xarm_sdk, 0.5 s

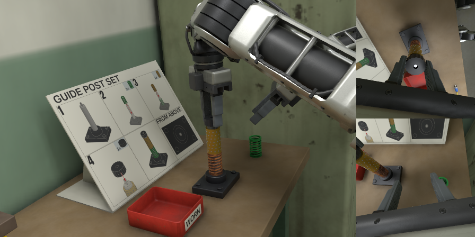R 494 -134 144, 63 32 -71, 45 -89 0, 58. L 521 14 174, 0 0 -100, -93 38 0, 36. Camera 6 659 454, 66 -68 -31, -74 -67 -9
right.set_servo_cartesian([494.4, -134.1, 144.0, 179.9, -45.0, 26.6])
right.set_gripper_position(448)
left.set_servo_cartesian([521.4, 13.5, 173.8, 179.8, 0.0, -112.0])
left.set_gripper_position(279)

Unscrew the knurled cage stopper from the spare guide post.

right.set_servo_cartesian([494.7, -134.1, 144.0, 179.9, -45.0, 26.6])
left.set_servo_cartesian([522.0, 14.4, 176.8, 179.8, -0.1, -74.1])
left.set_gripper_position(203)
